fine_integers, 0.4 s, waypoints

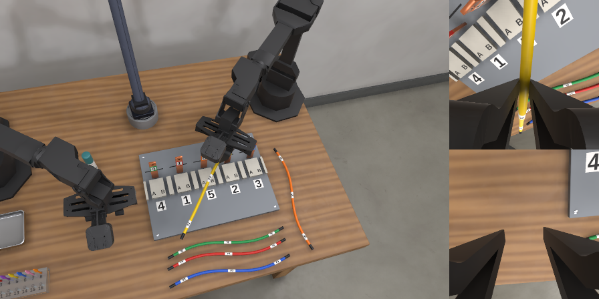R 373 -157 170, 1 0 -100, 14 99 0, 30. L 324 141 189, 17 -21 -96, 73 69 -2, 7. Camera 706 -56 999, -43 24 -87, 36 93 8
37261,-15742,17022,2146,31282,-9,3005,32365,14096,18935,11455,26632,-1813,724

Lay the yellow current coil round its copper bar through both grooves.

37268,-15733,17017,2132,31270,13,2977,27885,15510,18922,4508,28602,-958,0
